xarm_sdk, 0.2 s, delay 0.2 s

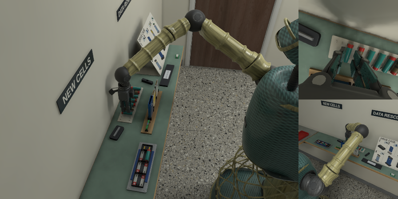R 844 -59 907, -1 0 -100, -3 -100 0, 25. Base. Camera 512 1038 1981, 13 -73 -67, -99 -16 -2
arm.set_servo_cartesian([843.9, -59.4, 906.9, -180.0, 0.5, -1.9])
arm.set_gripper_position(193)
base.move(0.0, 0.0, 0.0)

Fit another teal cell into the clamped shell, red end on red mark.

arm.set_servo_cartesian([844.5, -59.6, 903.3, -180.0, 0.4, -1.9])
